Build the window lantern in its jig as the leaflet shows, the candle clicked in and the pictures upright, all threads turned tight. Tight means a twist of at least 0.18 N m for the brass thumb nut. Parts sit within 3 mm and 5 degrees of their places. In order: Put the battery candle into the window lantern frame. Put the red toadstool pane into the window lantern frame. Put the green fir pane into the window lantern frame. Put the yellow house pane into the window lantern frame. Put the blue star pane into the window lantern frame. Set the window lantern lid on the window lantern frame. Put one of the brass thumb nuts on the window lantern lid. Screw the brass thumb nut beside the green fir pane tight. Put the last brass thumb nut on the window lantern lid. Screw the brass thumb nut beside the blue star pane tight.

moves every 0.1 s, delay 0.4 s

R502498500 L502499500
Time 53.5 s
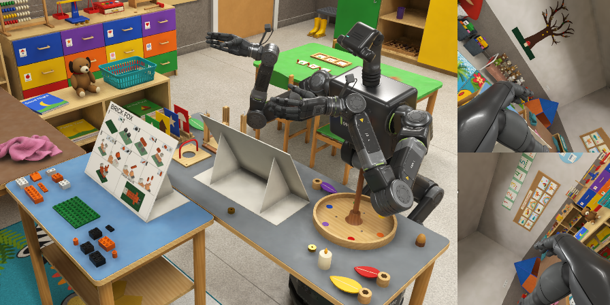C530 R490650729412483455455495589096t515488623i521606624m504606625r487607622l472604602e536737742 L543654608417485553554493584096t515512623i521394624m504394625r487393622l472396602e625715556

hold
Li501500500r500511501l500502501
R501499499 Li502500500m501500500r500542494l502524507
Li502500500m502500500r502563467l506554496
Lr503551448l507561468
Ll505539455
Ll501511465
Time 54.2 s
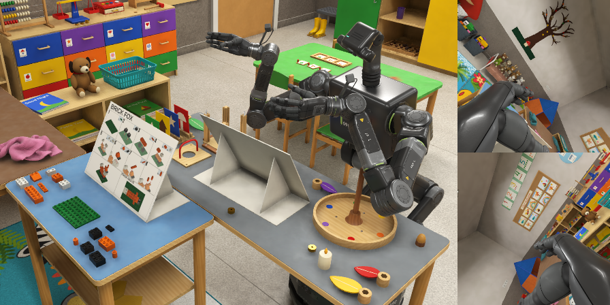C530 R490650729412483455455495589096t515488623i521606624m504606625r487607622l472604602e536737742 L544654608417485553554493584096t515512623i522395624m504394625r487410622l472402605e625715556

Ll500500486
Lt500499500r500499495l501500495
R502500499502499500500 L502501497499500499500l501499496
R501501496504499499500 L504505494498501497500i501502501
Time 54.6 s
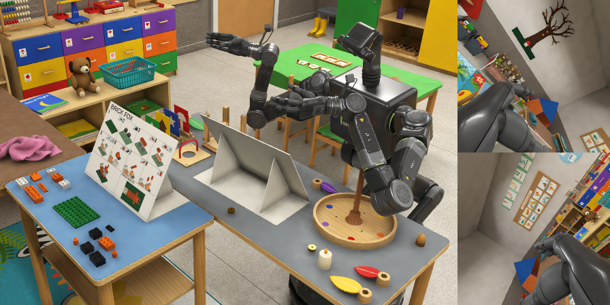C530 R490650729412483455455495589096t515488623i521606624m504606625r487607622l472604602e536737742 L544654608417485553554493584096t515512623i523394624m506394625r490461571l479462566e625715556

R500504491509497497500 L507512488495502494500t500498501m500503500
R500508486515495494500 L511521482491504489500t500497501i500503501m500501500
R499512482520493492500 L514529475487505485500t500496501i500504501m500505500
R498514478524492491500 L515534470485506482500t500492502i500502501m500502501r500500499
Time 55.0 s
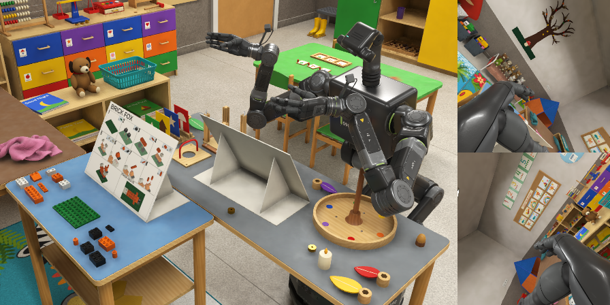C530 R490651728413485454454493589096t515488623i521606624m504606625r487607622l472604602e536738742 L544655607416488554555493583096t515511623i523395624m506394625r490460566l479461560e627714555

R497516475527492490500 L515537468485507481500t500479503i499508502m500509501r500500498l500500498e554484485
R496516474528491490500 L516537469485507481500t500497500i500504500m500504500r499500500l500501500
R496517474528491491500 L516538468484507480500t500501498i500502499r500500501l500500501
R496517474528492493500e501478523 L515539469483507480500t500506498i500500498m500503499r500500501l500500501
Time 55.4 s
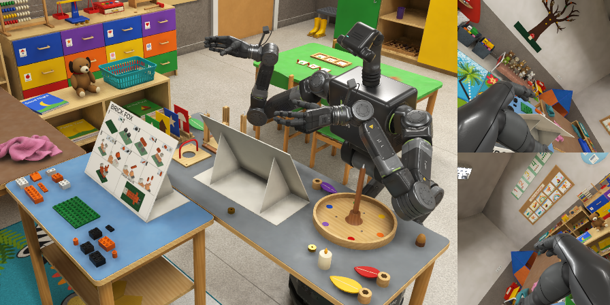C530 R489657720417508445445475580096t515488623i521606624m504606625r487607622l472604602e538735749 L549668597420514559559495581093t515506624i524399626m506398626r490460566l479461560e644712548

R496517473528492497500e502480521 L514539470483507481500t500499499i500502499m500504499
R497518473528492500500e503484518 L515539470482507481500t500497500i500505500m500505500
R497519473527492503500e504488515 L514538471482506482500t500495500i500506500m500505500
R497518473527491506500 L514538471481506483500t500489500i500506500m500506500r500500499l500500499
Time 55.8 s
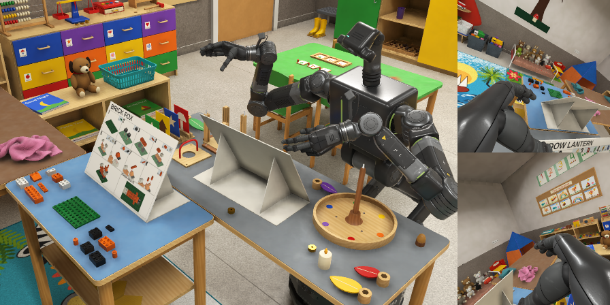C530 R487666709427541446432455558096t515488623i521606624m504606625r487607622l472604602e538727759 L555685584435548559566496575083t515501624i524404625m506403625r490460566l479461560e662706544

R498519473528491508500 L514539471480507483500t501475499i499512500m500512499r500500497l500500497
R498519473528491509500 L514540471480507484500t500498500i500503500m501504500r500500501l501500500
R498518475525491508500 L514540472480506485500t500499500i500504500m500503500r500500501l500500501
R498515478521492507500 L514540472479506485500t499507500i501501500m500501501l500500502
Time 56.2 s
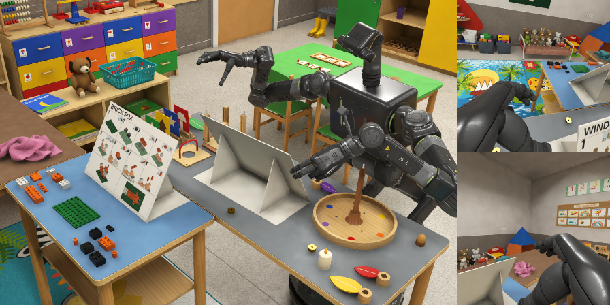C530 R485675698431559458429435526096t515488623i521606624m504606625r487607622l472604602e540721765 L561704570457577548572497570070t515495624i523410625m506410625r490460566l479461559e667704544

R499511484516494506500 L515541472478507485500t500503500i501501500m500501500
R500506490511497504500 L514541472479507485500t500501500i500501500
R501503495505498502500 L513538474481506486500i500501500m500501500
L511532478483505488500
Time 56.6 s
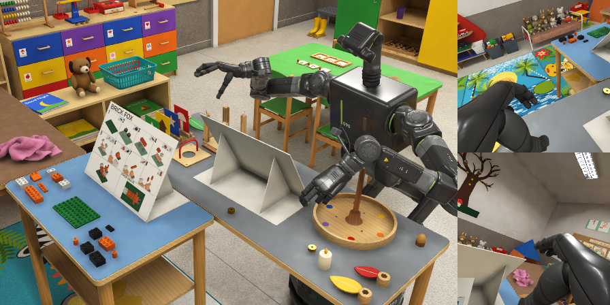C530 R483684688428564473435424491096t515488623i521606624m504606625r487607622l472604602e540716769 L568722557480595525578500563056t515487625i523417625m506416625r490460566l478461559e669704544

R501499500500500500500 L509525484487504491500t500497500i500501500
L507516489491503494500t500491499i500504500m500504499r500500498l501500498
R501499501 L504508495t500497500i500502500m500502500r499500500l501500500
Lt500502500i500500501m500501500r500500501
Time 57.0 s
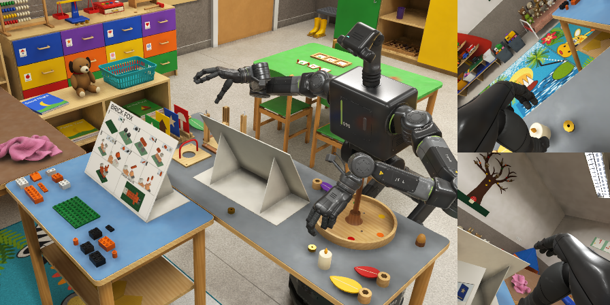C530 R483686685427564477439423481096t515488623i521606624m504606625r487607622l472604602e540715769 L574738545501600498583500556056t515489625i524418625m506417625r490460566l478461560e670706545

L501499500499500500500i500499500r500500501l500500501
R501499500 Li500499500m500499500
hold
hold
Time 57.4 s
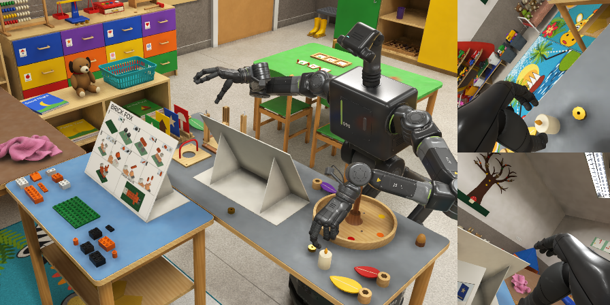C530 R483686685427564477439423481096t515488623i521606624m504606625r487607622l472604602e540715768 L576743542506599490585500553050t515485624i524420626m506420625r490460566l479461559e671707545

hold
hold
R502498501 L501498501
R502497501
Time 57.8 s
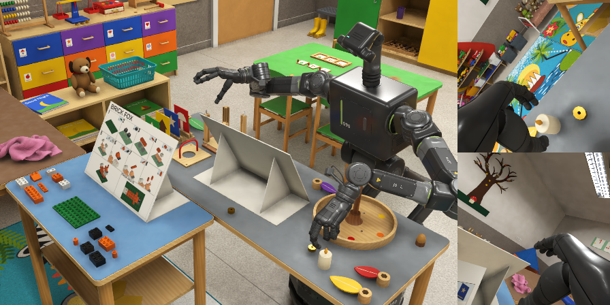C530 R483686685427564477439423481096t515488623i521606624m504606625r487607622l472604602e540715768 L576743541507599490585500553053t515487624i524419626m506419625r490460566l479461560e670707545

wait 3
L501501499
L502504498t500499500
L502509498i500501500m500501500
L502514498t500497500i500503500m500502500e504500501
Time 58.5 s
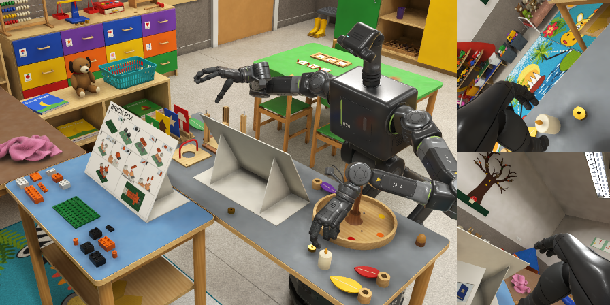C530 R483685685427564477439423481096t515488623i521606624m504606625r487607622l472604602e539715768 L576743542507599490585500553053t515487624i524419626m506419625r490460566l479461560e670707545

L501518499t500495500i500502500
L501518500t501486498i499506499m500506499r500500497l500500498
L501515501t500499500i500501500m500501500r500499500l501500500
L501509500t500491498i500506499m500505499r500500499l500500499
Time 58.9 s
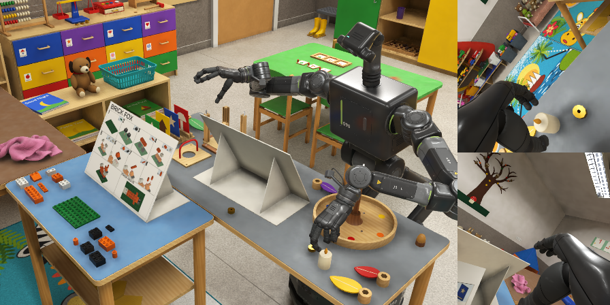C530 R483685685427564477439423481096t515488623i521606624m504606625r487607622l472604602e540715768 L576747541507599490585500553052t515486624i524420626m506419625r490460566l479461560e671708545

L501504500t499506501i501499500m500499501r500500502l500500501
Li500499500
Lr500500501
hold
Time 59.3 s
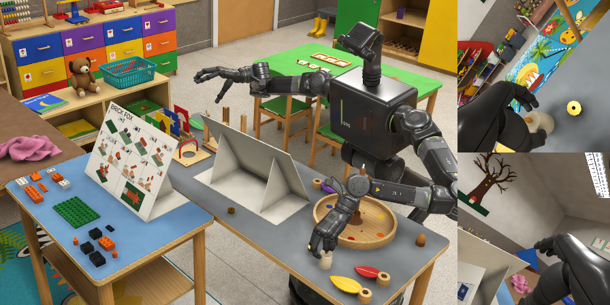C530 R483685685427564477439423481096t515488623i521606624m504606625r487607622l472604602e540715768 L576753540507599490585500553040t515479624i523424625m506423625r490459565l479461559e672709546

Lt500496500i500502500m500503500
Lt500490500i500508500m500509500
L501500501t500498500i500503500m500503500
Lt501486497i499506499m500506498r500500498l500500499
Lt503470490i499514497m500514495r500500497l501500497
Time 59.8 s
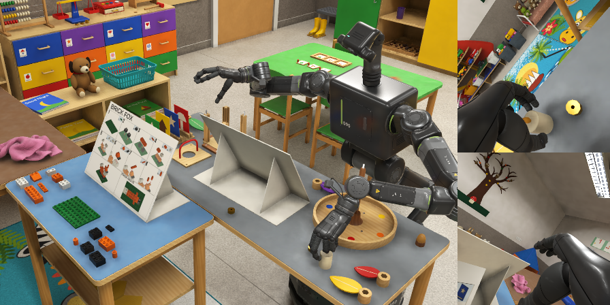C530 R483685685427564477439423481096t515488623i521606624m504606625r487607622l472604602e540715768 L576754540507599490585500553045t515483625i524423625m506422625r490460566l478461560e672709546

Lt506455479i498523493m499523491r500500497
Lt505457478i498520493m499527489r500500497l501499497
Lt505457477i497519493m499529487r500500497l501500498
Lt503464483i498515495m500527489r500500497l500500498
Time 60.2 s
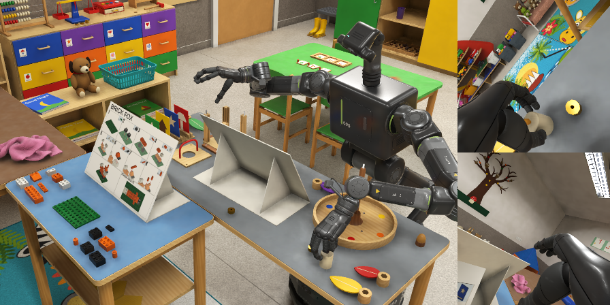C530 R483685685427564477439423481096t515488623i521606624m504606625r487607622l472604602e540715768 L576754540507599490585500553030t515474624i523430625m506428625r490460565l478461559e672710546

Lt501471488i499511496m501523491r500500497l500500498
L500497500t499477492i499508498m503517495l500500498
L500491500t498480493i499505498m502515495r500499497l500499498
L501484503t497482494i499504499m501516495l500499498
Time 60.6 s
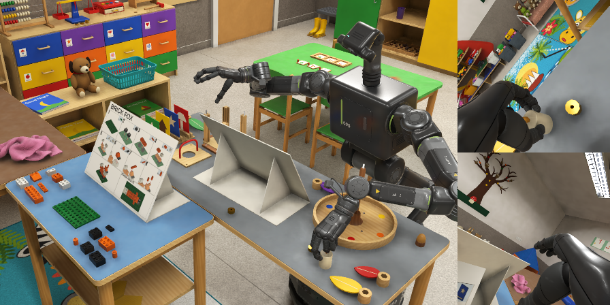C530 R483685685427564477439423481096t515488623i521606624m504606625r487607622l472604602e540715768 L576754540507599490585500553023t517470623i523436624m503427625r490460561l479460555e672710546

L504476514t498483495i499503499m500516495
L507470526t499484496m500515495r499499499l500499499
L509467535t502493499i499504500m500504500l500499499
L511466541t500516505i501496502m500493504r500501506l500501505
